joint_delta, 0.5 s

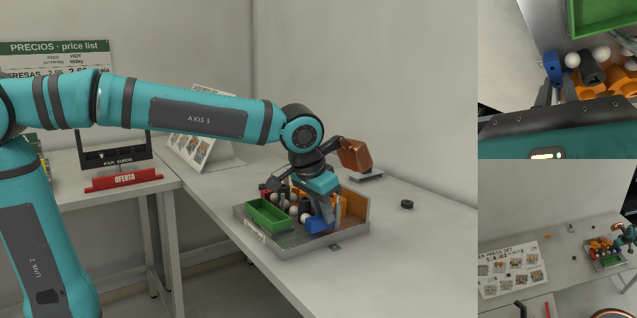R joints -4 -14 116 7 58 -20, 583 63 69, 33 13 -93, -37 93 0, 21. Camera 341 -632 446, 7 94 -32, 100 -9 -3

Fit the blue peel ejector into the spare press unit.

R500501508500490499479
